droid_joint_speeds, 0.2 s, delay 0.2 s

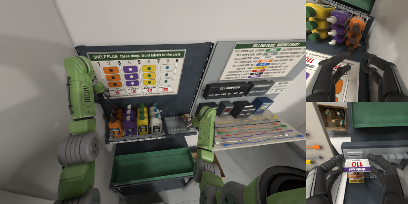R joints 24 12 24 79 145 123 26, 575 -382 997, 30 0 -95, 0 100 0, 56, tips 18 -40 147, 18 33 146, -18 42 147, -18 -42 147. L joints 5 24 79 31 119 150 40, 639 247 1295, 36 3 -93, -27 96 -7, 29, tips 19 23 147, 18 -23 147, -18 -23 147, -18 23 147. Torso joints 835. Base. Camera 119 -10 1691, 75 -8 -65, -11 -99 0

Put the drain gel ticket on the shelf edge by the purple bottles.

[-0.54, -0.36, 0.24, 0.36, -0.37, 0.36, 0.19, 0.49, 0.000, 0.000, 0.000, 0.000, 0.000, 0.000, 0.000, -0.008, 0.000, 0.000, 0.008, 0.000, 0.00, 0.00, 0.00, 0.00, 0.00, 0.00, 0.00, 0.77, 0.000, 0.000, 0.000, 0.000, 0.000, 0.000, 0.000, 0.000, 0.000, 0.000, 0.000, 0.000, 0.000, 0.000, 0.000, 0.00]
